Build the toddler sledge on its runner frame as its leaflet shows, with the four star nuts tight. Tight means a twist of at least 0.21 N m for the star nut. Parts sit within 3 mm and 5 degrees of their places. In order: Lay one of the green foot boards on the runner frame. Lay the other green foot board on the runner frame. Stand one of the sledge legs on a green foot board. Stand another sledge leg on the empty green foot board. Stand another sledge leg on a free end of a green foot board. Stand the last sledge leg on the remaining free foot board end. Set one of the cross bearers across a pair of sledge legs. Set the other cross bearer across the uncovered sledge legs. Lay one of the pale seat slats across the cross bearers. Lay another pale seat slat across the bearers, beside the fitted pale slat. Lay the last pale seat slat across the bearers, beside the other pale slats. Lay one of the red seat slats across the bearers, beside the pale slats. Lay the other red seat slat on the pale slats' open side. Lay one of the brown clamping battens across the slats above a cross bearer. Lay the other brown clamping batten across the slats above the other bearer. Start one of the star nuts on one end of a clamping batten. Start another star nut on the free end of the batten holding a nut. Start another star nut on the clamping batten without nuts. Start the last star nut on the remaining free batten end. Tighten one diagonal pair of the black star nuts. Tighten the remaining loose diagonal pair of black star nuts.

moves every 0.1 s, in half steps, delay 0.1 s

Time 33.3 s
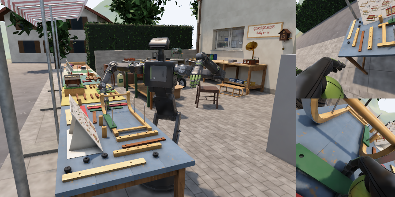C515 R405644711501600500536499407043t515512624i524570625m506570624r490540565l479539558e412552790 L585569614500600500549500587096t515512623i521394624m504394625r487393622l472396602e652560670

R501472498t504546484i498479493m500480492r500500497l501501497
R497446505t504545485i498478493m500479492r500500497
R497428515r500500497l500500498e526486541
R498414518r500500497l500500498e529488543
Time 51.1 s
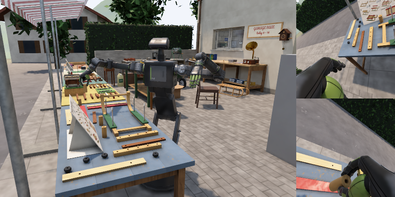C515 R367583687500600501400500497022t516528624i523565625m506565625r490543556l478542551e403544763 L585569613500600500549500587096t515512623i521394624m504394625r487393622l472396602e652560670

R584496433
R584498433e505472431
R586498435e509472424
R586496435e514472421
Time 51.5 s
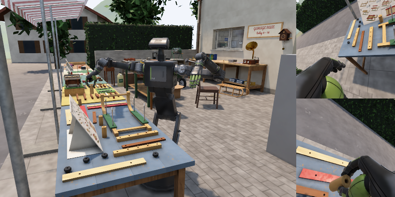C515 R385583672500600501400500497022t516528624i523565625m506565625r490543556l478542551e403539749 L585570613500600500549500587096t515512623i521394624m504394625r487393622l472396602e652560670

R584496433500500500500
R584496433
R583498435t503539482
R573498443e531484424
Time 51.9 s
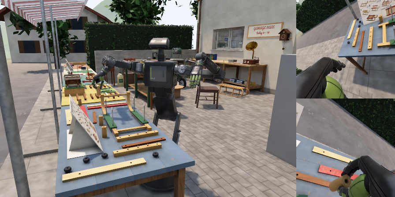C515 R403583657500600501400500497022t516528624i523565625m506565625r490543556l478542551e407534732 L585570613500600500549500587096t515512623i521394624m504394625r487393622l472396602e652560670

R562498452e530486436
R541502470e521494457
R522506485t502533486i499484494m499481492
R505504496t501528489i499486495m500484493
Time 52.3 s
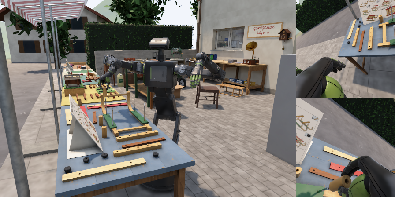C515 R417584646500600501400500497022t515528624i523565625m506565625r490543556l478542551e413531718 L585570613500600500549500587096t515512623i521394624m504394625r487393622l472396602e652560670

hold
Ri498487496
hold
hold
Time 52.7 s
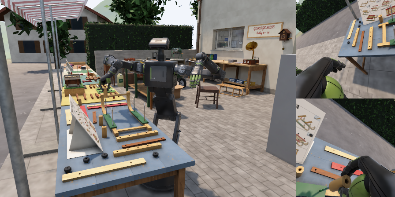C515 R418584645500600501400500497022t513527624i524564625m507565625r490543556l478542551e413532717 L585570613500600500549500587096t515512623i521394624m504394625r487393622l472396602e652560670

Rt504529490
R498500506
R496500507
hold
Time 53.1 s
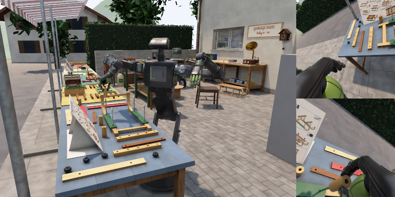C515 R418584645500600501400500497023t513527624i524564625m507565625r490543556l478542551e413532717 L585570613500600500549500587096t515512623i521394624m504394625r487393622l472396602e652560670

hold
Rt505529489
hold
R501502503502500501500
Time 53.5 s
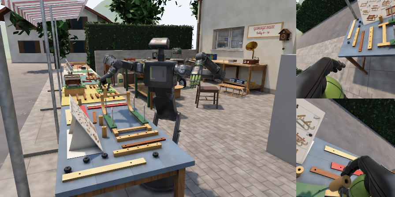C515 R417585646500600501400500497023t514527624i524564625m507565625r490543556l478542551e413532718 L585570613500600500549500587096t515512623i521394624m504394625r487393622l472396602e652560670

R502510501503500502500
R503516499
R500516500
R499518502
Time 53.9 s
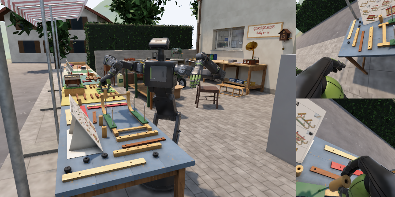C515 R418587645499600503400499497023t515527624i524564625m507565625r490543556l478542551e414533716 L585570613500600500549500587096t515512623i521394624m504394625r487393622l472396602e652560670

R498528503
R498540503
R499554502
R501562503t505529489m498483493e499524490
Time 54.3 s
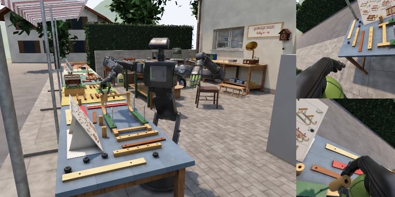C515 R417593645499600503400499497023t515527624i524564625m507565625r490543556l478542551e413536716 L585570613500600500549500587096t515512623i521394624m504394625r487393622l472396602e652560670

R501564503e502524487
R499562502e502528487
R499562502e502530487
R499562502e502526489
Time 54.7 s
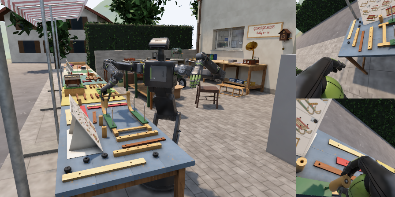C515 R417607645499600503400499497022t516527624i523564625m505564625r490543556l478542551e413541714 L585570613500600500549500587096t515512623i521394624m504394625r487393622l472396602e651560670

R499558502499500502500e503528488
R501548503e503524492
R499530502
R499518502
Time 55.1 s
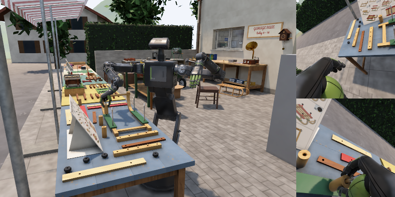C515 R418620645499600503400499497022t517527624i523564625m505564625r490543556l478542551e413547711 L585570613500600500549500587096t515512623i521394624m504394625r487393622l472396602e652560670

Rt501529489m501485493
hold
Rt501533487i498485495m500483493
Rt502536484i498483494m499481491
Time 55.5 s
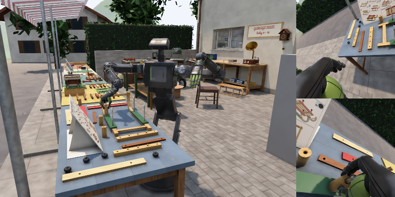C515 R417622645498600502400499497022t517527624i523564625m506564625r490543556l478542551e413548711 L585569613500600500549500587096t515512623i521394624m504394625r487393622l472396602e652560671

Rt501521493i499490497m499489496
Rt500502500i500499500m501499500
Rt501498500i500502500m501502500
Rt501496500i500504500m501504500
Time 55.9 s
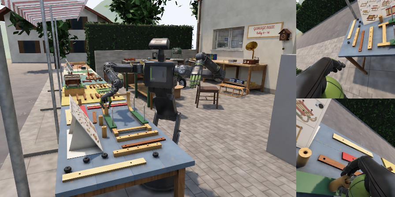C515 R417622645498600502400498497023t517527624i524564625m506565625r490543556l478542551e413548711 L585570613500600500549500587096t515512623i521394624m504394625r487393622l472396602e652559671

Rt500492500i500510500m500509500r500499502l500499501
Rt499490500i500511500m500511499r500497503l500499504
Rt498494500i500507500m500507500r500498506l500499503
Rr500500504l501499505
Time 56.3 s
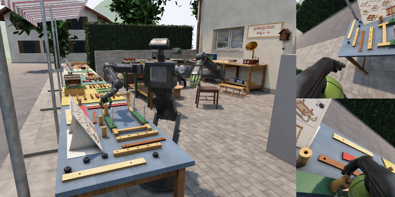C515 R418622645499600503400499497040t517519624i524574625m506574625r490542558l478541552e413548711 L585570613500600500549500587096t515512623i521394624m504394625r487393622l472396602e652560671

Rr500500503l500500503
Rr500500502l500500503
R499492502r500500502
R499476502r500500502
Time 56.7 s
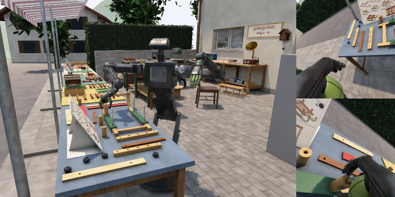C515 R418622645498600502400499497045t515517624i524576625m507577625r490541562l478540557e413548711 L585570613500600500549500587096t515512623i521394624m504394625r487393622l472396602e652560671

R499452504t500501500r500500502l501500501
R499426504r500500502
R501410503
R501406503l500499501e502452511
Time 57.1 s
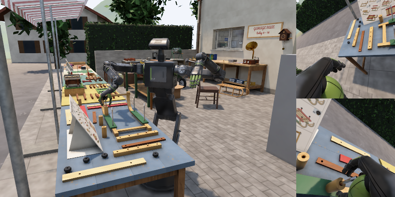C515 R417613645498600502400498497044t515517624i524576625m507577625r490541565l479540558e413544713 L585570613500600500549500587096t515512623i521394624m504394625r487393622l472396602e652560671

R498420506r500499501e500458514
R492446512501498498500
R479474525501496498500
R460488546500492500500
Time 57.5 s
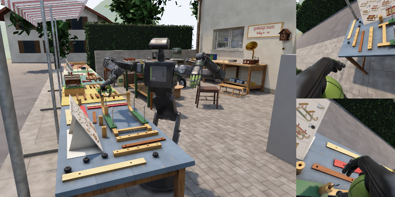C515 R417597646499600503400499497044t516517624i524576625m507577625r490540566l478539559e412536716 L585570613500600500549500587096t515512623i521394624m504394625r487393622l472396602e652560670

R443496565500490500500
R432500578500488500500
R429500583498488499500e470516607
R428500584498488499500e479518608
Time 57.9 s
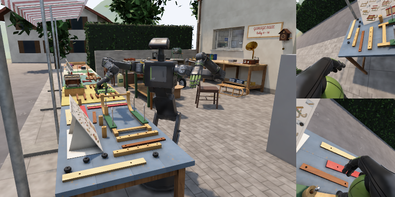C515 R406595658499600502401499490044t516517624i524576625m507577625r490540566l478539559e406538732 L585570613500600500549500587096t515512623i521394624m504394625r487393622l472396602e652560670

R426498583500488500500
R426500583500488500500
R429500583498488499500
R429500583498486499500
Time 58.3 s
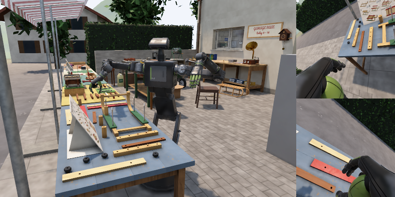C515 R390595676499600502402499480044t516517624i524576625m507577625r490540566l478539559e403544757 L585570613500600500549500587096t515512623i521394624m504394625r487393622l472396602e652560670

R426498583500486500500
R426498583500488500500
R428498584500488500500
R429500583500488500500
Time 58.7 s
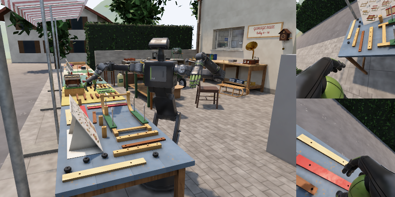C515 R374595693500600501404500471044t516517624i524576625m507577625r490540566l478539559e406553777 L585570614500600500549500587096t515512623i521394624m504394625r487393622l472396602e652560670

R429500583500488500500e528534556
R429500583500486500500e525536545
R429498583499486502500
R427498581499488502500
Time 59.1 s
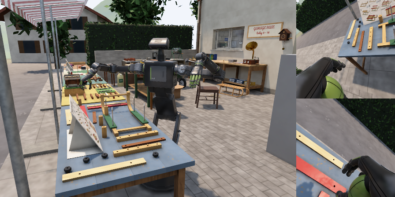C515 R358595711500600501408501462044t516517624i524576625m507577625r490540566l478539559e412560789 L585569614500600500549500587096t515512623i521394624m504394625r487393622l472396602e652560670

R427502581500488500500
R430508581500488500500
R432522578500488500500
R439542570499488502500e502512501
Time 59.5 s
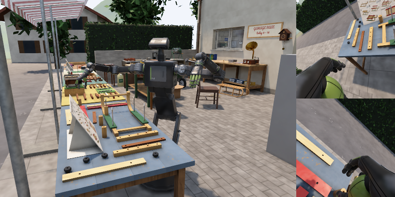C515 R343596729501600501411501454044t516517624i524576625m507577625r490540566l478539559e415563794 L585569614500600500549500587096t515512623i521394624m504394625r487393622l472396602e652560670

R451562556501492503500
R470578535501494503500
R485578516
R496558507
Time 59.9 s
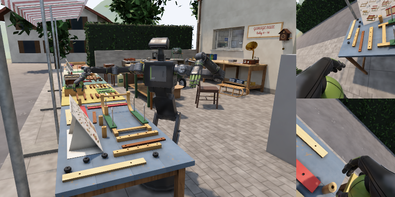C515 R332609741501600500415501447044t516517624i524576625m507577625r490540566l478539559e415565794 L585569614500600500549500587096t515512623i521394624m504394625r487393622l472396602e651560670

R502534501
R503514499500500500500
hold
hold
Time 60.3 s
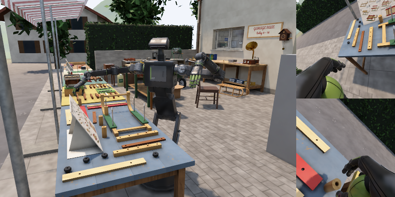C515 R331619742500600501415501447044t516517624i524576625m507577625r490540566l478539559e415565794 L585569614500600500549500587096t515512623i521394624m504394625r487393622l472396602e651560670

hold
hold
R504496498
R505496496
hold
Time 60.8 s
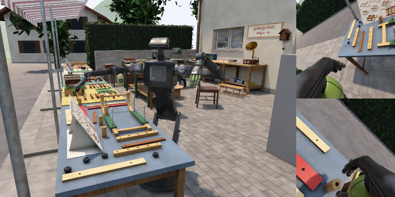C515 R331618742501600500415501447044t516517624i524576625m507577625r490540566l478539559e415565794 L585569614500600500549500587096t515512623i521394624m504394625r487393622l472396602e651560670

hold
R500510500
R500526500
R500540500502502501500
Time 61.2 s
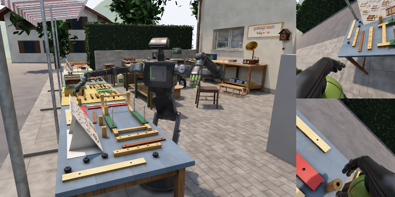C515 R331620742501600501415501447044t516517624i524576625m507577625r490540566l478539559e415564794 L585569614500600500549500587096t515512623i521394624m504394625r487393622l472396602e651560670

R501546498e496506492
R501540498e496504492
R500528500e494494494
R502512501
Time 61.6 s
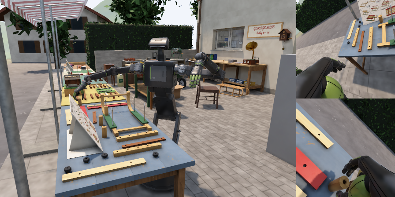C515 R331629741500600501415501448044t516517624i524576625m507577625r490540566l478539559e414565792 L585569614500600500549500587096t515512623i521394624m504394625r487393622l472396602e652560670

hold
R501496498
hold
Rt499505500i500496500m500495500
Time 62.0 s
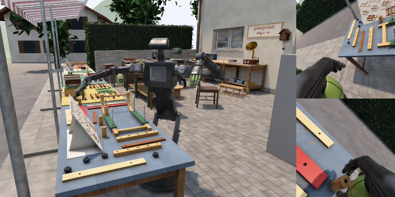C515 R331631741500600501415501448044t516517624i524576625m507577625r490540566l478539559e414564792 L585569614500600500549500587096t515512623i521394624m504394625r487393622l472396602e652560670

hold
Ri500496500m500495500
Rt500504500i500496500m500495500
Rt500504500i500496500m500495500
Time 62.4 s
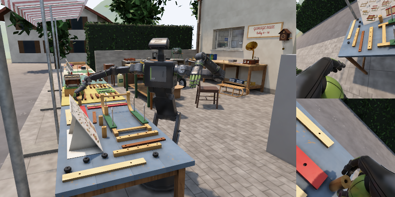C515 R331631741500600501415501448035t515522624i524572625m506571626r490540566l478539559e414564792 L585569614500600500549500587096t515512623i521394624m504394625r487393622l472396602e652560670

Rt500504500i500496500m500494500
Rt500504500i500496500m500494500
Rt500501500i500496500m500494500
Rt500499500i500496500m500500499
